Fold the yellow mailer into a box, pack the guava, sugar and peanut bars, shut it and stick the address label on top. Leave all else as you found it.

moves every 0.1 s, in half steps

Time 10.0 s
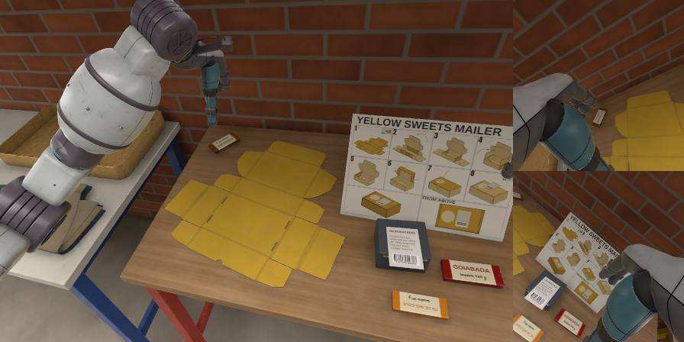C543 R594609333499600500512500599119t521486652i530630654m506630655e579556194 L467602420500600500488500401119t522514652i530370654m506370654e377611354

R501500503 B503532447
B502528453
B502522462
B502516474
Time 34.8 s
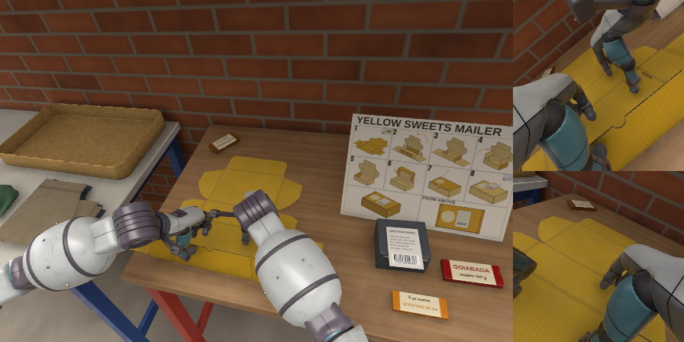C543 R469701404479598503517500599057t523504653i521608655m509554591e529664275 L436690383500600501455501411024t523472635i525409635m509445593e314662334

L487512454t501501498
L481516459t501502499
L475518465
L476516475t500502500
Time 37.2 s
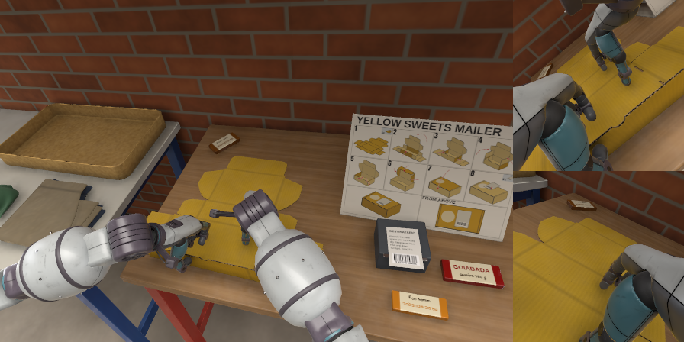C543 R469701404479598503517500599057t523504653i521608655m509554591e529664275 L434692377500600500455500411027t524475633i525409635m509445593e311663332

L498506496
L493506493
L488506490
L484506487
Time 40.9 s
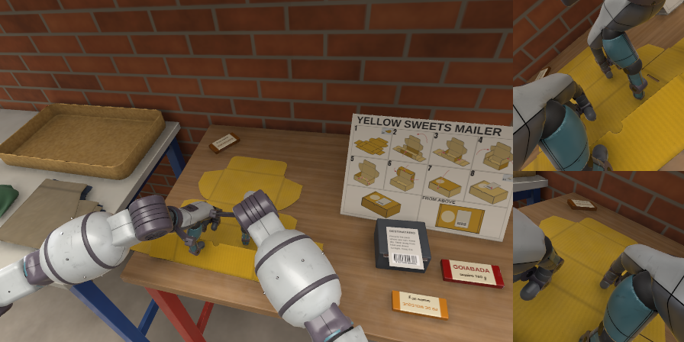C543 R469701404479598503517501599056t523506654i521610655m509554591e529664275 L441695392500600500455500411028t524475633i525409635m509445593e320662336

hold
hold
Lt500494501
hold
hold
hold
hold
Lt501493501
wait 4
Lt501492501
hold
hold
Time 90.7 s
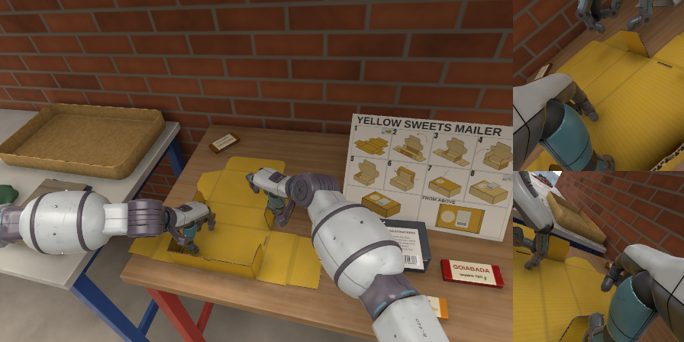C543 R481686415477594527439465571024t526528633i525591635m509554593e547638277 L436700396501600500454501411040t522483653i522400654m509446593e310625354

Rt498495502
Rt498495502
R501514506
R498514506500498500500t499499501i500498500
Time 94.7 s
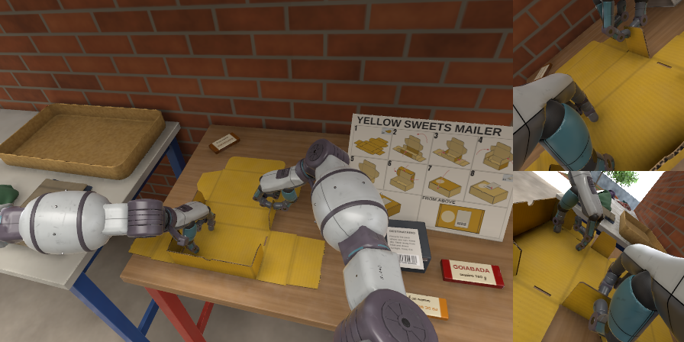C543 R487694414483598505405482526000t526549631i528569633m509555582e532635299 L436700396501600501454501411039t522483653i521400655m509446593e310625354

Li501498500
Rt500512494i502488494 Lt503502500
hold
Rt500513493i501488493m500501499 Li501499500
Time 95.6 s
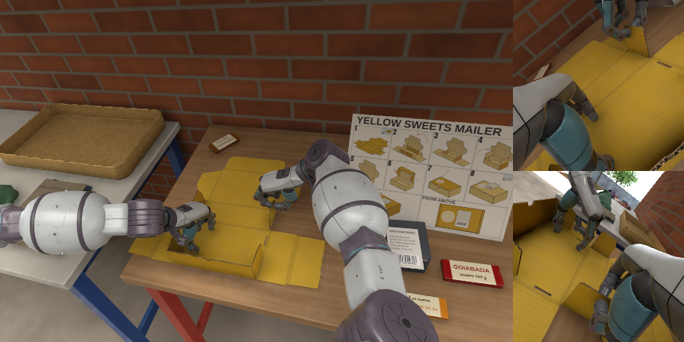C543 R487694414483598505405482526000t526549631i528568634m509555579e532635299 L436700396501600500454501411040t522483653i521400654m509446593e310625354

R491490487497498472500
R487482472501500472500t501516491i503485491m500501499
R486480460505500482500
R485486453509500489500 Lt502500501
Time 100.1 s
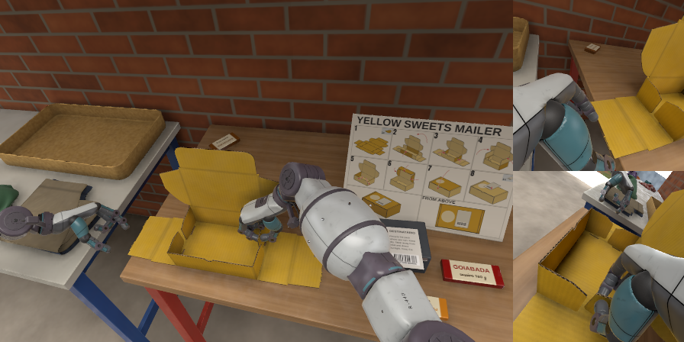C543 R478697387498600492403500526000t525549632i527568636m509557576e545633285 L370695397566571474466497406041t521484653i521400655m509446593e253613310

L504572500
L504552500
L502530501
hold
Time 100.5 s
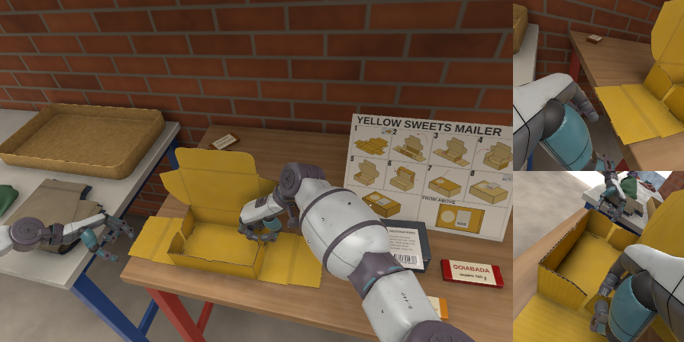C543 R478697387498600492403500526000t525549632i527568636m509557576e545633285 L370706397566571474466497406041t521484653i521400655m509446593e256620311

hold
hold
L501502503
hold
L501500503
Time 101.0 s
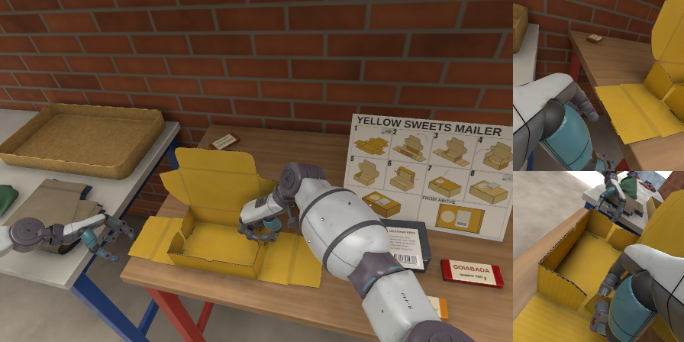C543 R478697387498600492403500526000t525549632i527568636m509557576e545633285 L370706397566571474466497406041t521484653i521400655m509446593e256619311

hold
hold
hold
L508502495
L516502489498500499500
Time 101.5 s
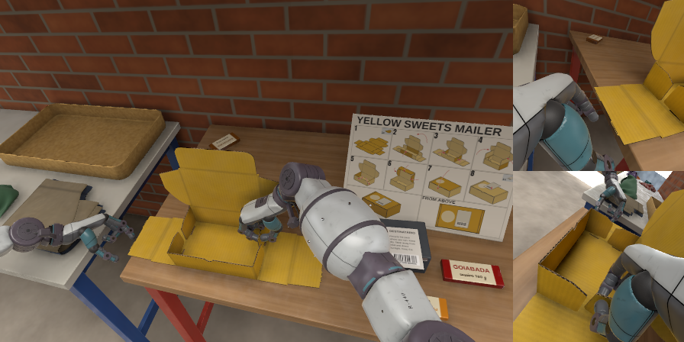C543 R478697387498600492403500526000t525549632i527568636m509557576e545633285 L371705396566571474466497406041t521484653i521400655m509446593e255619311

L521502485e502490508
L522502488e504488512
L519496493501500503500e501484510
L518490495500498504500
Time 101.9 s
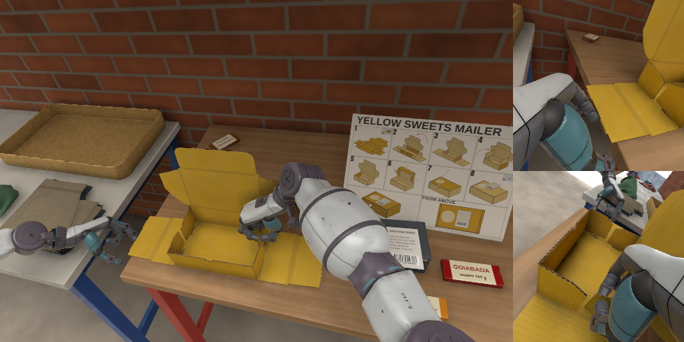C543 R478697387498600492403500526000t525549632i527568636m509557576e545633285 L375705393566571474466497406041t521484653i521400655m509446593e256617312

L513484499500498504500
L511480502501498503500
L509482501502498504500
L507482500502498504500i501500500
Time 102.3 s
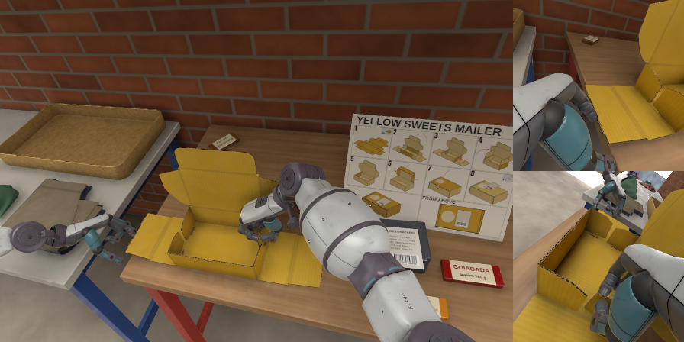C543 R478697387498600492403500526000t525549632i527568636m509557576e545633285 L376702393565572475468496405041t521484653i521400655m509446593e255612314

L509480501500498504500
L509482501500498504500
L513482499
L513484499501500503500
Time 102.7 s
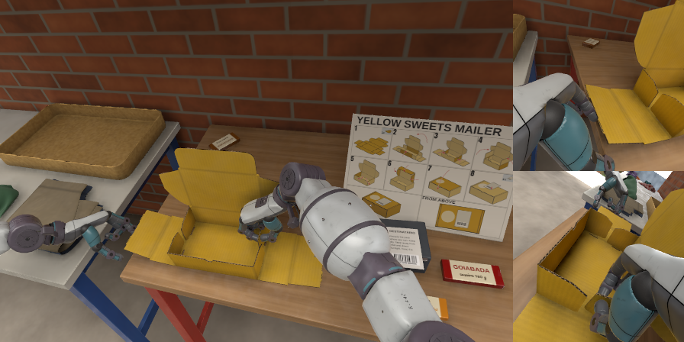C543 R478697387498600492403500526000t525549632i527568636m509557576e545633285 L378697392563574477470496405041t521484653i521400654m509446593e255609314

L509490501501500503500e501488506
hold
hold
hold
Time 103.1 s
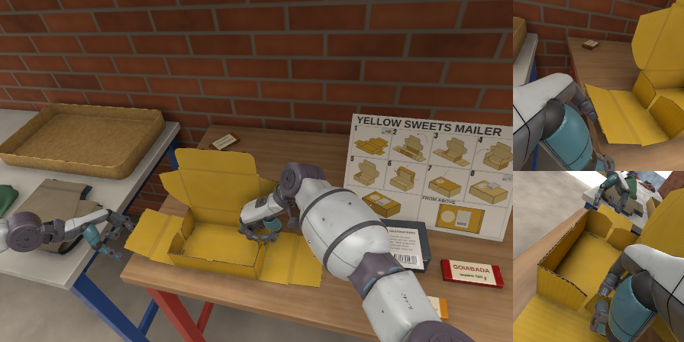C543 R478697387498600492403500526000t525549632i527568636m509557576e545633285 L379695392562575478470497405041t521484653i521400654m509446593e255608315

L516490501506510509500
L529476500512522515500
L542460498514530516500
L547456494509530515500
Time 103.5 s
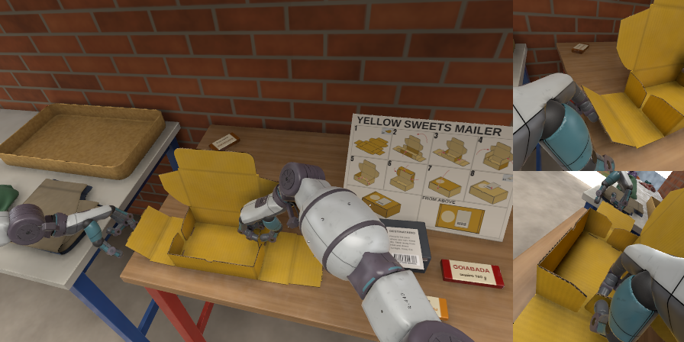C543 R478697387498600492403500526000t525549632i527568636m509557576e545633285 L382691392554581477460500408041t521485653i521401654m509446593e256607317

L547454494512530515500i501499501
L543458497518530512500
L537462498521530511500
L534464498522528510500
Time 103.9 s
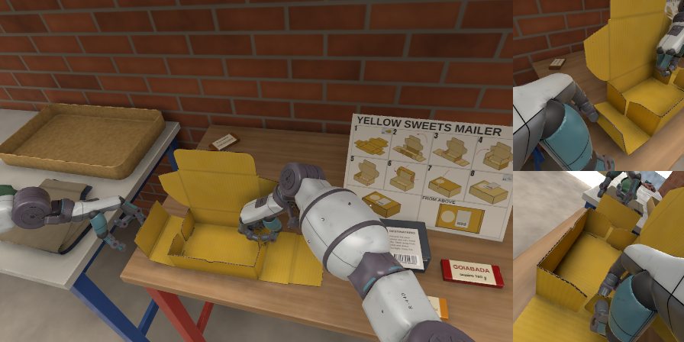C543 R478697387498600492403500525000t525549632i527568636m509557576e545633285 L390682390542588477442507419041t521485653i522400655m509446593e260605322

L531472501521528509500
L526480500521528509500
L522482502521528509500i500499499
L522484502522526510500e516490520
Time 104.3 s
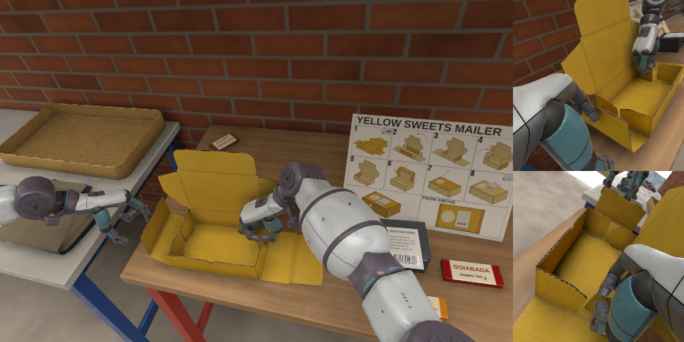C543 R478697387498600492403500525000t525549632i527568636m509557576e545633285 L395676390532593485427514433041t521485653i522401655m509446593e262605325

L524486504521526509500i500498499
L524486504522528507500
L522488502520528506500
L521490504521528504500
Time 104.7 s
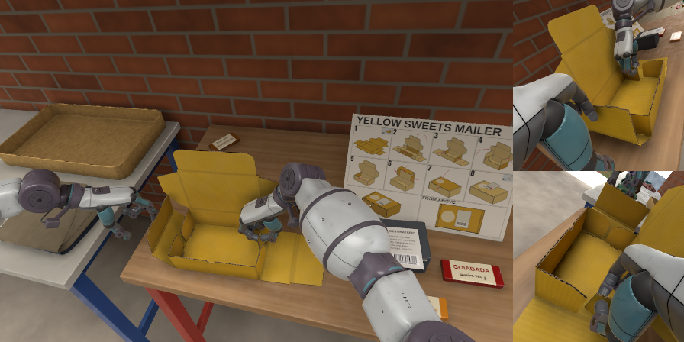C543 R478697387498600492403500525000t525549632i527568636m509557576e545633285 L398674390526596493416519449041t521484653i522400654m509446593e265604328

L523490505521530504500
L523492505522530502500i499499501
L523490505521528501500
L523492505519528503500
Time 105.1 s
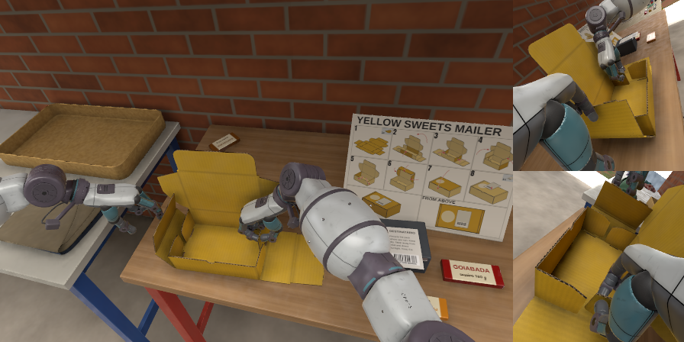C543 R478697387498600492403500526000t525549632i527568636m509557576e545633285 L403671391523597505407524473042t521485653i521400655m509446593e267605331

L527496506518528502500i500499500
L530502505517530499500
L530504505516530498500i501499500
L532506506516530498500e525512521
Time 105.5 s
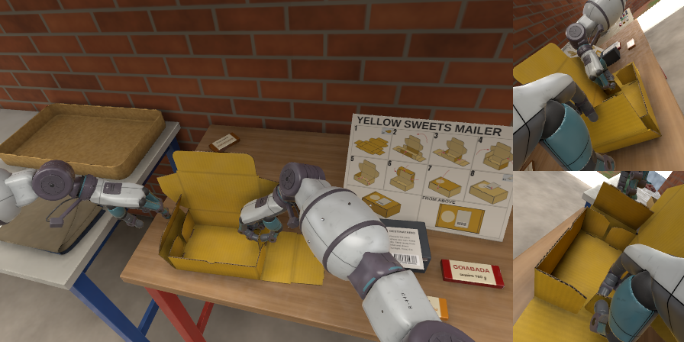C543 R478697387498600492403500525000t525549632i527568636m509557576e545633285 L408670392525596513403526496041t521485653i521400655m509446593e272608334

R501512503 L534510506513530499500
R502506504 L536514507511530498500
R501502506 L540522504508530498500
R501498506 L543530504504530498500
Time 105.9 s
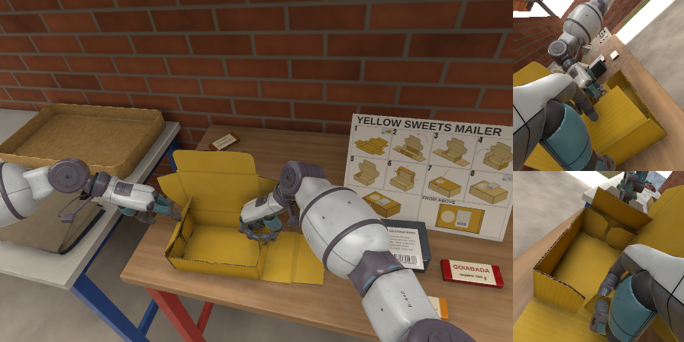C543 R478696388498600491403500525000t525549632i527568636m509557577e545633286 L416672393530594515405527519042t521485653i522399655m509446593e278612339

L542538501501520498500
R501502503 L535548497499508497500
L527554496499502497500e522526507
L518556495500500500500t501498500i500501500
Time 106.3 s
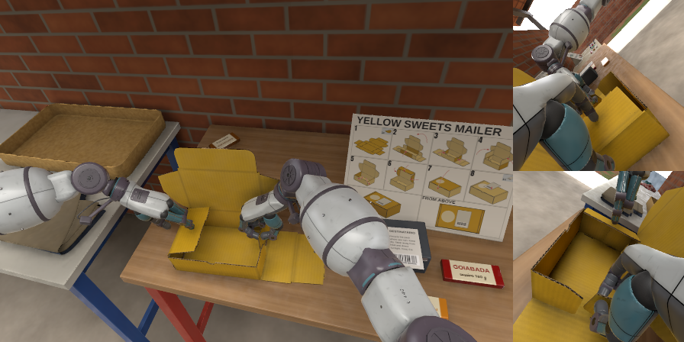C543 R478696388497600490403500525000t525549632i527568636m509557577e544632286 L423681392533594512408529528041t521485653i522400655m509446593e285619343

L512540496503498509500t500495500i500505500
L508526495506496520500t500495500
L507512497507494526500t500496500i500505500
L504510498506494528500t500500499i500501500
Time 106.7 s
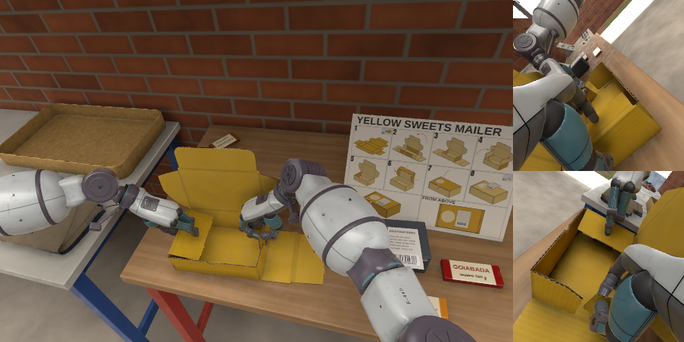C543 R478696388497599490403500525000t525549632i527568636m509557577e544632286 L425687392522596516405518527035t521480653i521404655m509446593e289617346

L504510498506494528500t501495499i501506499m500500499
L504512498506494528500m500500497e531462530
L506512499505494525500t500495500i501506499m500500496
L503510502505496522500t500496500i501505500
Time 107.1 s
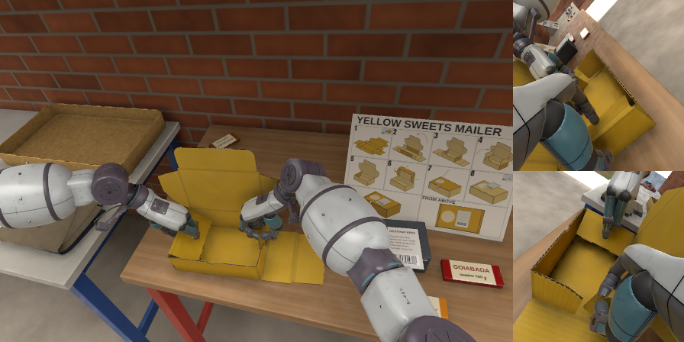C543 R478696388497599490403500525000t525549632i527568636m509557577e544633286 L425689391506598520403501523029t522476652i522407654m509446591e295610351

L501508503i501504500
L496506502501498506500t500497500i500504500m500500499
L493504503t500497500i500504500
L493500503
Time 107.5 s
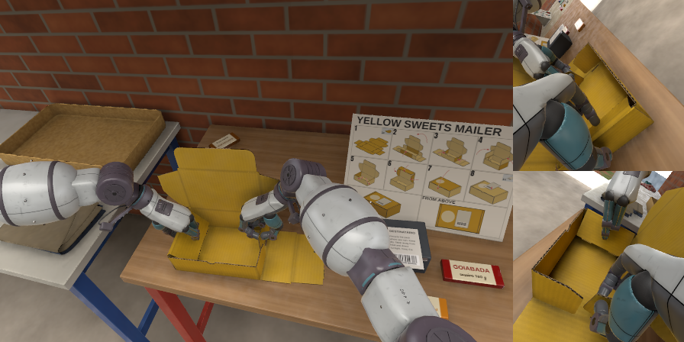C543 R478696388497599490403500525000t525549632i527568636m509557577e544633286 L424690392498598522403493521023t522472653i522411654m509446588e297608353

L493500503t500497500i501505500
L493502503
L493502503t500498500i501506500
L492502502t500498500i501506499
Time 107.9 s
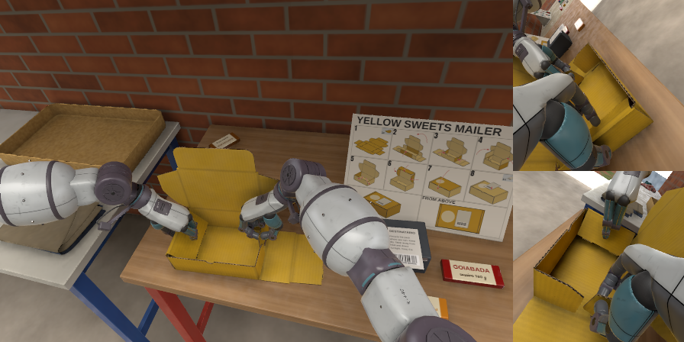C543 R478696388497600490403500525000t525549632i527568635m509557577e544633286 L423689392498598522403493522020t522469653i522412655m509446588e296608352

L492502502t500497500i501507499
L492502502
L493500503i500506499
Ri503485490 L493500503t499499500
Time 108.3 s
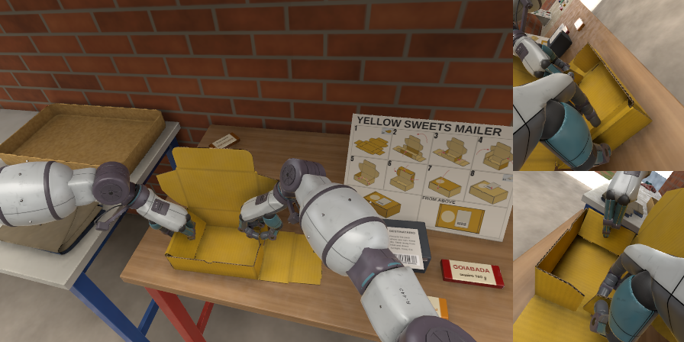C543 R478695388497600490403500525000t525549632i527568635m509557578e544632286 L422689392498598522403493521016t522466653i522413655m509446588e295608352

L493502503t499499499i501507499
hold
Lt500499500
hold
hold
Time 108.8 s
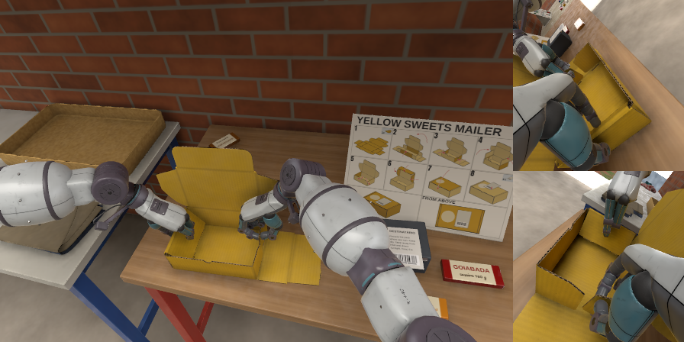C543 R478695388497600491403500525000t525549632i529567635m509557578e544632286 L421689392498598522403493521014t522465652i522414654m509446588e295608351

L497500501
L496500502498502492500
L493500503496504483500
L491502503496504481500t500499500i501506499
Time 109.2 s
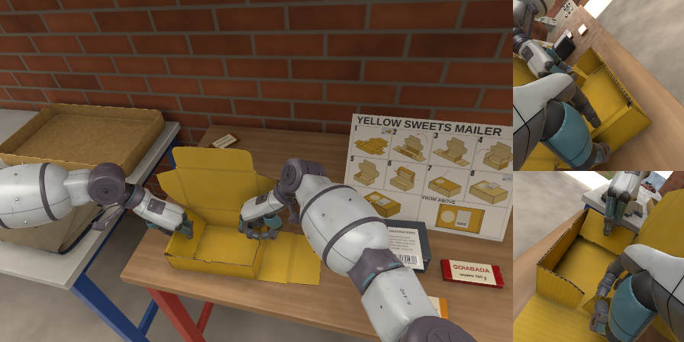C543 R478695388497600491403500525000t525549632i529567635m509557578e544632286 L421689392505598520403501523014t522465652i523415654m509446588e293610350

L491500503496504481500
L492500502496506481500
L492502502494506480500t500499500i501506499
L492502502494504480500
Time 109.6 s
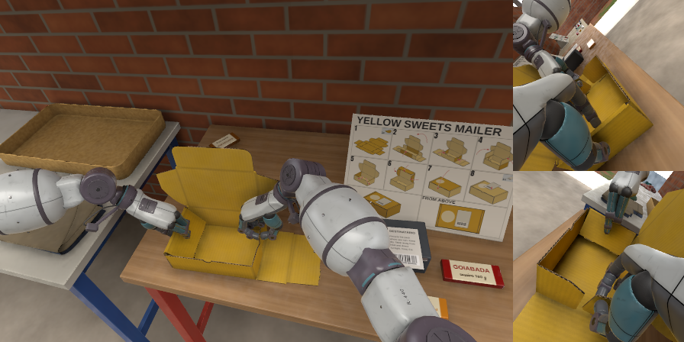C543 R478695388497600491403500525000t525549632i529567635m509557578e544632286 L420689392519597517405514526012t522464652i523416654m509446588e288615346

L493502503494504480500e483524479
L492502502496504481500t500499500i501506499
L492502502496504481500
L493504503
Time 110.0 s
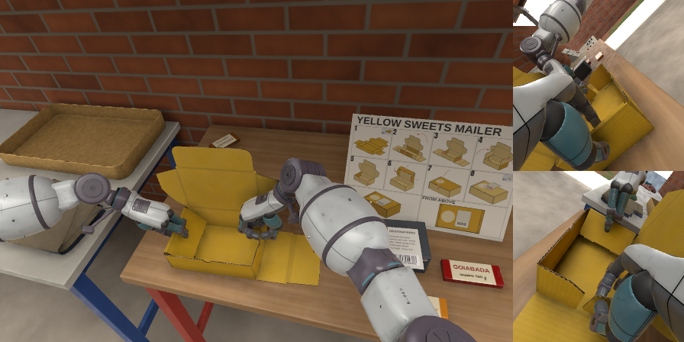C543 R478695388497600491403500525000t525549632i529567635m509557578e544632286 L419688392532594513408528528011t522463652i523416654m509446588e284620341

Rt503518490 L498502503499502494500t500499500
hold
Li501506499
hold
Li501506499
L497502501i500506499
hold
Lt500499500
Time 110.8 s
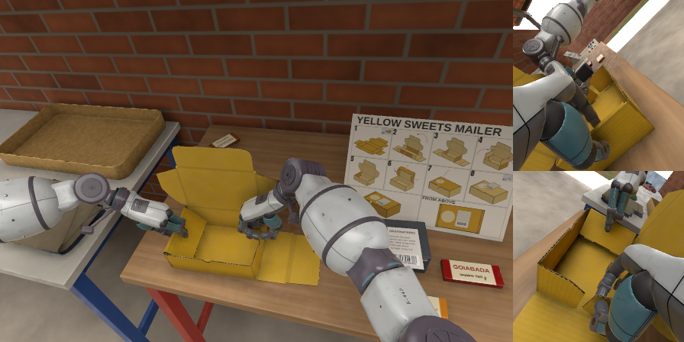C543 R478695388497600491403500525000t525549632i529567636m509557578e544632286 L419688392533593513408529528010t522461652i523417655m509446588e284621341

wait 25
Rt504518489i501486491
hold
hold
L502502501500498507500i501507499
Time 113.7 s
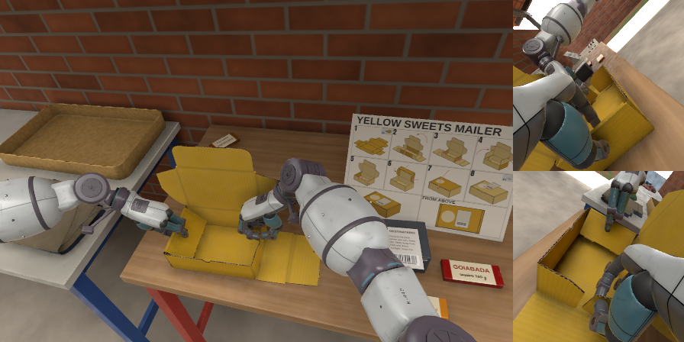C543 R478695388498600491403500525000t526549632i530567636m509557577e544632286 L419688393533593513408529528009t522461652i523417655m509446588e284621341

L504502500504496517500
L507500500506496523500
L507500500505494525500t500499500i501506499
L507502500505494525500e524456530
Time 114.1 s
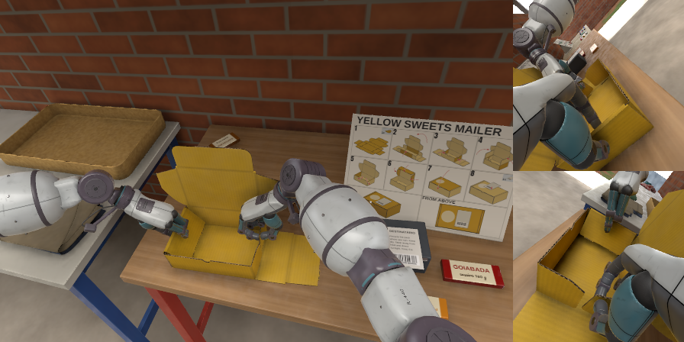C543 R478695388498600491403500525000t526549632i530567636m509557577e544632286 L420688392520597516405515526008t522461653i523420654m509446588e287615345

L507502500505494525500
L507502500507496526500t500498499i500503499
L507502500505496525500
L506502502504496519500i500502500
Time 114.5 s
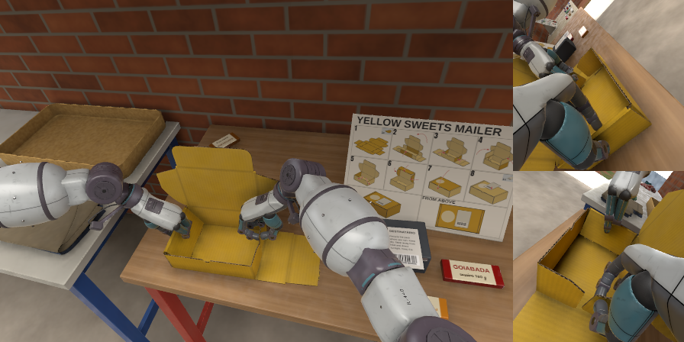C543 R478695388498600491403500525000t526549632i530567636m509557577e544632286 L421689392503598521403498523008t522462652i524422654m509446588e293608350

Lt500497499
Lt500495499i500503500
Lt500493499i500504499
Lt501492499i501506499m500500499
